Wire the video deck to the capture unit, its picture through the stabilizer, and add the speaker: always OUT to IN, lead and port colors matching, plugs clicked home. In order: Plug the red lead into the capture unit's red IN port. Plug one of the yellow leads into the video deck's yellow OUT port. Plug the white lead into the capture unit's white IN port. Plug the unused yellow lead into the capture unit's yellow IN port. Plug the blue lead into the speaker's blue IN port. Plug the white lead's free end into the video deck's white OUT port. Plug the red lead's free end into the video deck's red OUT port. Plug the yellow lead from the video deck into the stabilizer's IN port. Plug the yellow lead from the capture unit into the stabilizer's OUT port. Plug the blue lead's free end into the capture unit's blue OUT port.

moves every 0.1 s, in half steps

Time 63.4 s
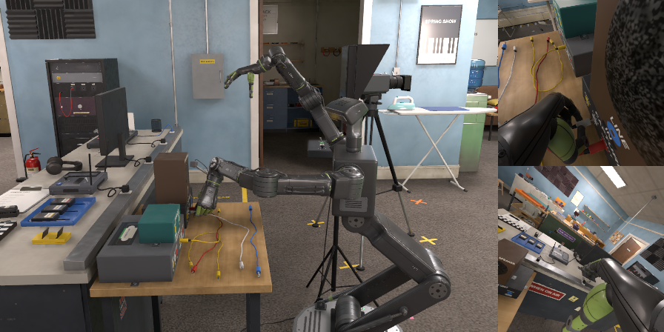C516 R488546723466594507408466519096t515488623i521606624m504606625r487607622l472604602e571559752 L443665659454585525498470595001t517464606i519443608m506455562r490457555l478458551e513619614

hold
L497496501500498500500
L493496502500496506500
L486496504500496513500
L484496503499498510500
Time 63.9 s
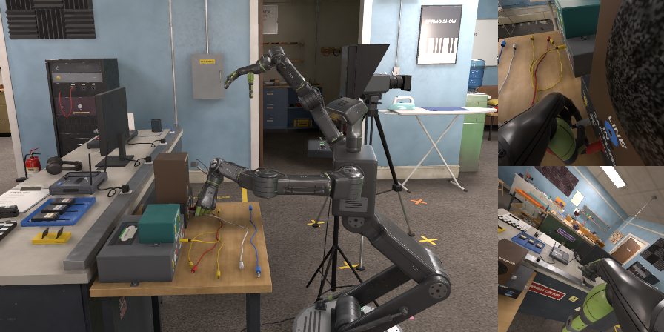C516 R488546723467594507408466519096t515488623i521606624m504606625r487607622l472604602e571559752 L442665660450583524497470595000t517463605i518443608m506455562r490457555l478458551e513619614

L483494501
L479494500501500504500
L477494501t505475481e498490512
L481496500e499490510
L485494499499500502500e500496506
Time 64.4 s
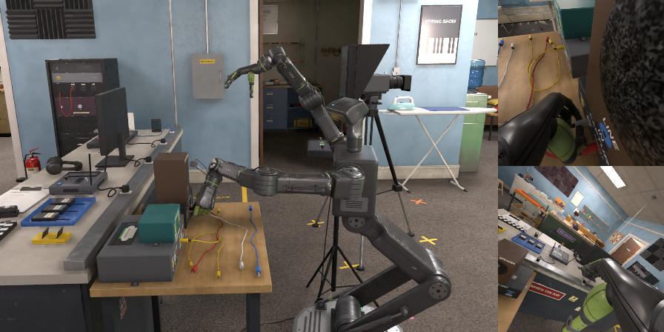C516 R488546723466594507408466519096t515488623i521606624m504606625r487607622l472604602e571559752 L440665660448582524497470595000t516463605i518442608m506455562r490457555l478458551e513618616

hold
hold
L494496500
L503496499
L504496499
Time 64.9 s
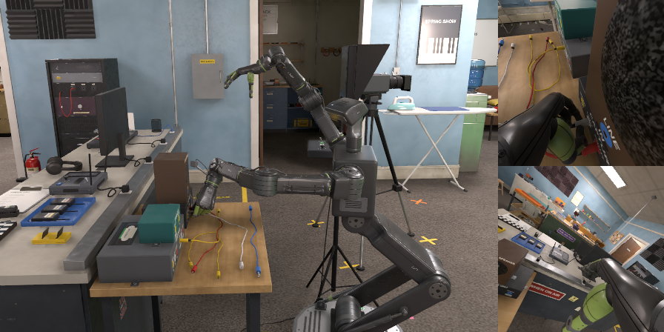C516 R488546723467594507408466519096t515488623i521606624m504606625r487607622l472604602e571560752 L440665660448582524497470595000t516463605i518442608m506455562r490457555l478458551e513618615

L504496499
L504496499
hold
Lt505478485i506524482r500499500
Lt504482488i505521486m500500498r500499499l500499499
Lt503486491i504517489r500499498
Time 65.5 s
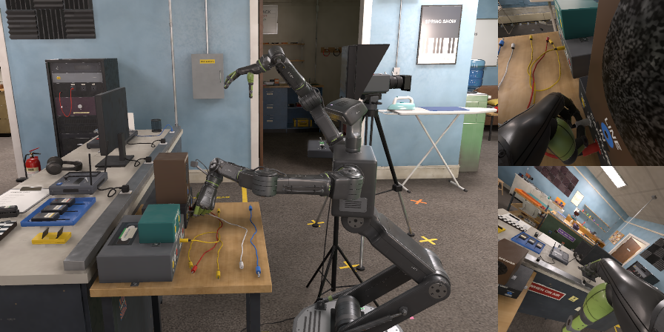C516 R488546723467594507408466519096t515488623i521606624m504606625r487607622l472604602e571559752 L440665660448582524497471596000t517463605i518442608m506454562r490457555l478458550e513618615

Lt502489493i503514492m500500499r499499499
Lt502488493m500500501
L504496501
Lr500500501l501501501
hold
Lm500500501
Lt502484491i503516490
Lt501492496i502509496
Lt500501500i500501500m500500499
Lt500502500i499498500
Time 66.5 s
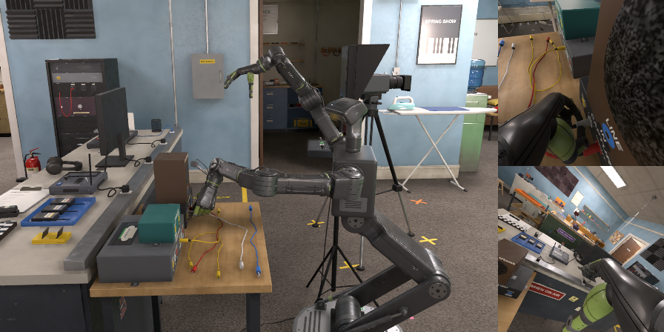C516 R488546723467594507408466519096t515488623i521606624m504606625r487607622l472604602e571559752 L440665659448582524497470596002t517465606i519442609m506454562r490456555l478458551e513618614

Lt500505501i499496499
L502498501t500508500i499492499m500501503r500501502l500501501
Lt500506501i499492499m500501506r500502505l501502505
Lt500502500i499496500r500501503l500501504
Lm500500506r500502506l501502503
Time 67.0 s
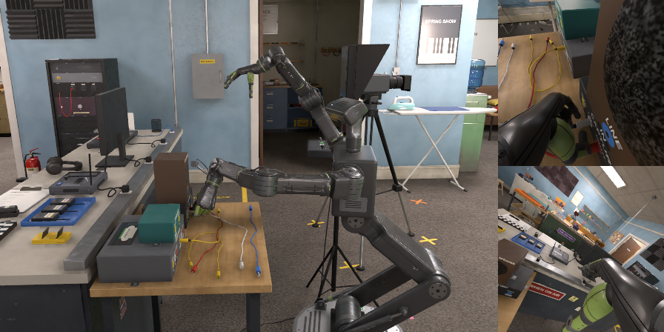C516 R488546723467594507408466519096t515488623i521606624m504606625r487607622l472604602e571560752 L440665660448582524497470596014t517473606i517433608m506456566r490458559l478460554e513618614

L505492497i500501500m500500506r500500504l501501504
L508480494m500501505l501501504
L516472495500504500500m500501503r500500502
L530472499497512501500
L537478504497520503500m500500501l500500501
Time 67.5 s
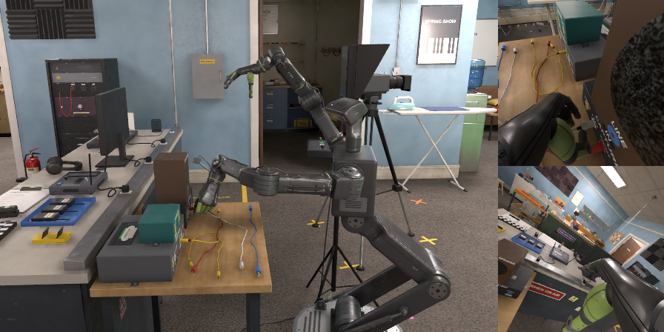C516 R488546723467594507408466519096t515488623i521606624m504606625r487607622l472604602e571560752 L444660659448582525501471596012t517472606i517434608m506457573r490459564l479461559e514616611

L536482505494530504500r500501501
L534482507494536504500
L533482509494536504500r500501501
L532482512494536504500r500500501e513490466
L531484514494536504500e514486469
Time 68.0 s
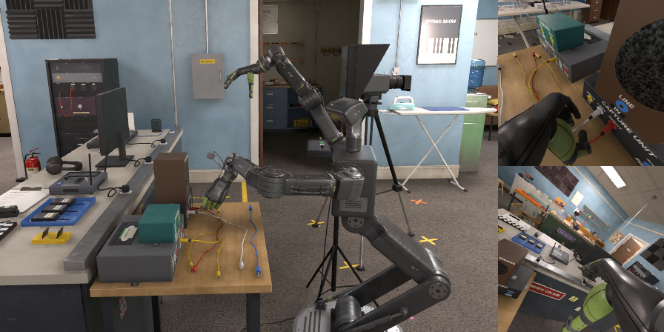C516 R488546723467594507408466519096t515488623i521606624m504606625r487607622l472604602e571559752 L453656661455581537532477592012t517472606i517434608m506457574r490460566l478461559e518614600

L530486518494536504500
L529488520492536506500
L526488523494538506500
L524490524494536504500
L520494528494536504500
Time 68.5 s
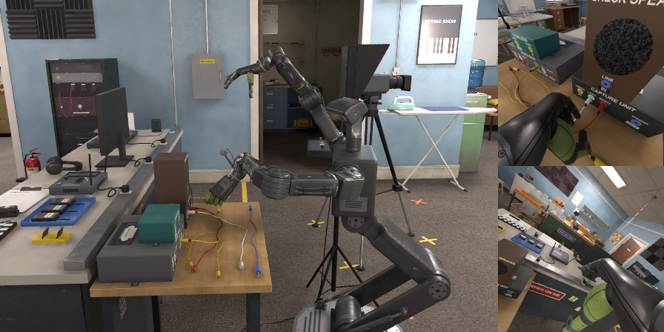C516 R488546723467594507408466519096t515488623i521606624m504606625r487607622l472604602e571559752 L460654667465582546563484576012t517472606i517434608m506457574r490460566l479461559e521613593

L517496531494536504500
L517502533494536504500
L513506532494536506500e504498493
L509510530494536506500e502504494
L507514530494536504500e502508494
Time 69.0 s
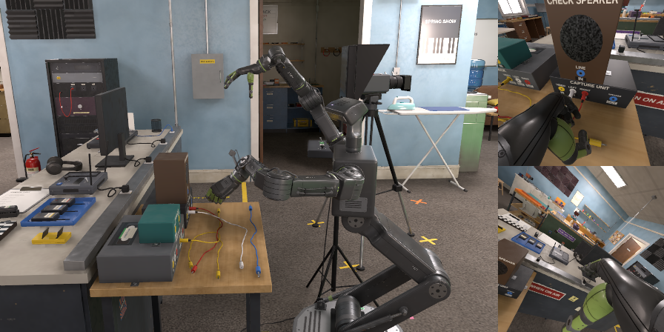C516 R488546723467594507408466519096t515488623i521606624m504606625r487607622l472604602e571559752 L464655675478583551586492551012t517472606i517434608m506457574r490460566l479461559e522613591

L506520527494536504500
L503524524494536506500
L500524519494536506500
L499528515494536504500
L501532511494532504500
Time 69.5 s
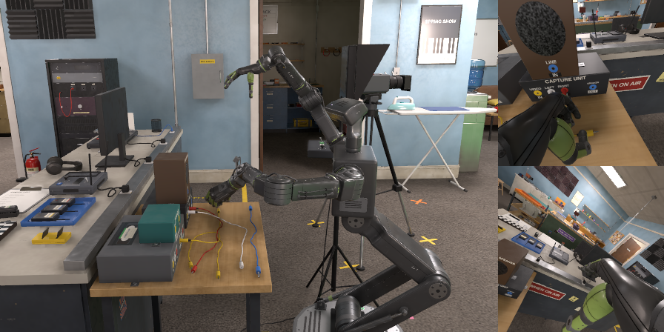C516 R488546723467594507408466519096t515488623i521606624m504606625r487607622l472604602e571560752 L465661681490585551597497522012t517472606i517434608m506457574r490460566l479461559e522617589

L502532507494526504500
L501524503497518503500
L502512501
L502506501
hold
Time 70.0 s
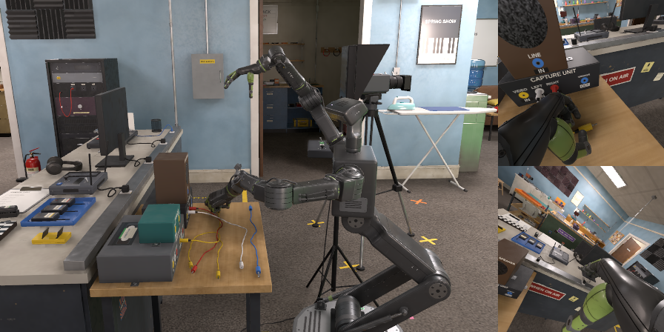C516 R488546723467594507408466519096t515488623i521606624m504606625r487607622l472604602e571560752 L465668682497587550600500505012t517472606i517434608m506457574r490460566l479461559e523621588

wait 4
L501498503
hold
hold
hold
L503504503
L503510505500498500500
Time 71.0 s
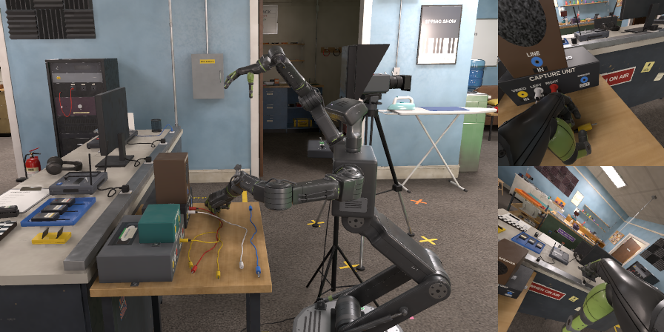C516 R488546723467594507408466519096t515488623i521606624m504606625r487607622l472604602e571560752 L465670682497587550600500506012t517472606i517434608m506457574r490460566l479461559e522621589

L503516503
L502516501e499500502
Re499498504 L502516501e499502502
L502510501
L502504501
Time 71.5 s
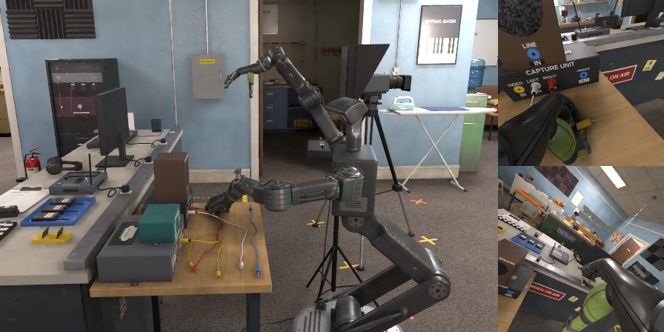C516 R488546723467594507408466519096t515488623i521606624m504606625r487607622l472604602e571559752 L465673682497586550600500506012t517472606i517434608m506457574r490460566l479461559e522622589

hold
Lt500500501
hold
hold
Lt500498501i500502500
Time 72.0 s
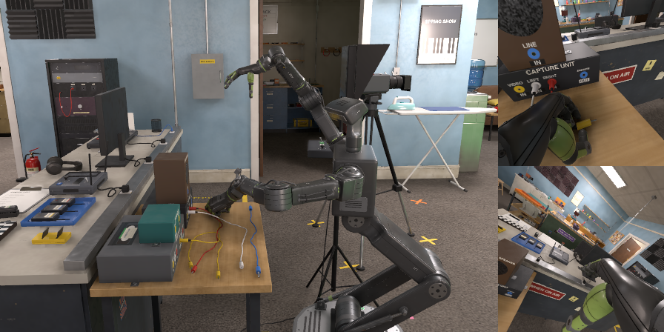C516 R488546723467594507408466519096t515488623i521606624m504606625r487607622l472604602e571559753 L465673682497586550600500506012t517472606i517434608m506457574r490460566l479461559e522622589

Lt500496500i500505500
Lt500496500i501505500
Li501505500
Lt500498500i501505500
Li500505500
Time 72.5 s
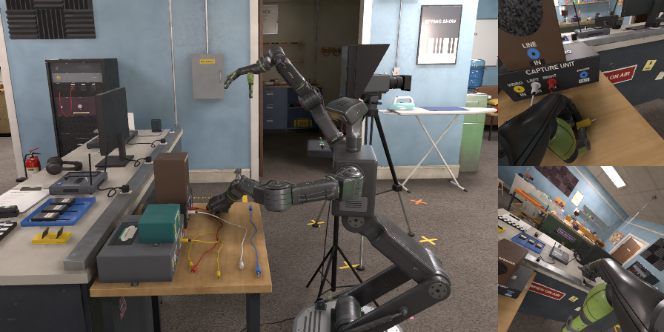C516 R488546723467594507408466519096t515488623i521606624m504606625r487607622l472604602e571559752 L465673682497586550600500506004t518468606i519441608m506457574r490460566l479461559e522622589

Lt499503500i500505500
Lt500494497i501507496r500500499
Lt502482491i504516490m500500497r500500497l501499498
Lt503472483i505522482
Lt504472482i506524481m500500497r500500497l501500497
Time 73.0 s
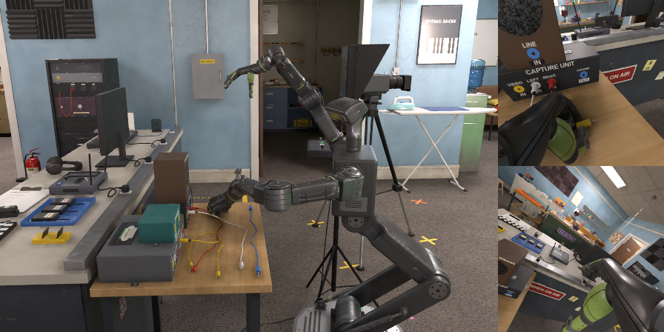C516 R488546723467594507408466519096t515488623i521606624m504606625r487607622l472604602e571559752 L465674682497587550600500506000t518466606i519444607m506457571r490460563l479460558e522622589

L502494501t504472481i506525480m500500497r500500497l500500498
L501486503t504472480m500500497r500500497l500500498
L501472503501494498500t503475482i506525481m500500497r500500497l500500498
L503458499503486499500t502478485i505522484m500500497r500500497l501499498
L504450495503478497500t502482489i504519488m500500497l501499498
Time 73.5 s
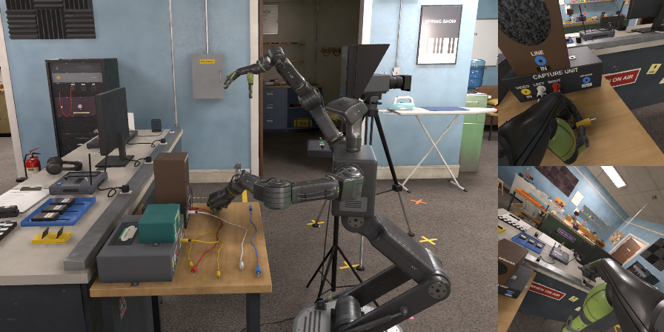C516 R488546723467594507408466519096t515488623i521606624m504606625r487607622l472604602e571559752 L465667682494586551599499513000t518464606i518443608m507457566r490460559l479460554e522620590

L504448493504470495500t501486492i503515491m500500497r500499497l500499498
L503448490504464493500m500500497l500500498e496470513
L502448486504462493500m500499498l500499498e499466510
L502450480504464493500t502485491i503516490r500499499
L502454475506464494500m500499499l500499499
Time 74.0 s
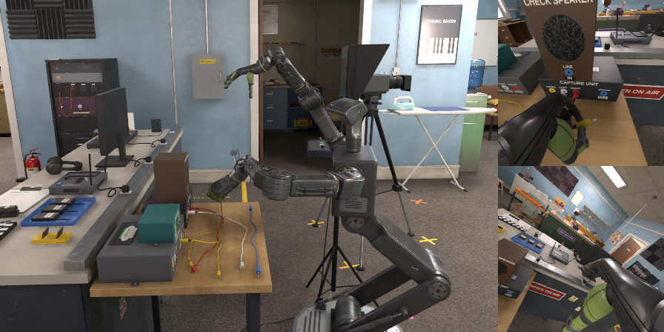C516 R488546723467594507408466519096t515488623i521606624m504606625r487607622l472604602e571560752 L465654678482584551589491545000t517465606i519444608m507456563r490459556l479459551e522613592

L500458468506464496500i503515491r499498499
L499466464504464495500t502486492
L497474459504464493500
L491480455504462493500
L490490453504462493500
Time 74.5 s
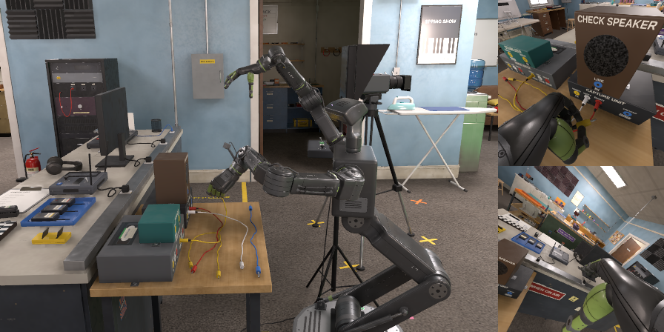C516 R488546723467594507408466519096t515488623i521606624m504606625r487607622l472604602e571560752 L463647666470583546567484573000t518465606i518444608m507455562r490457556l478458551e522610592

L488498452504464493500e504492495
L485510455504464493500
L482518458504462495500
L480526466504464495500
L478528472504464493500
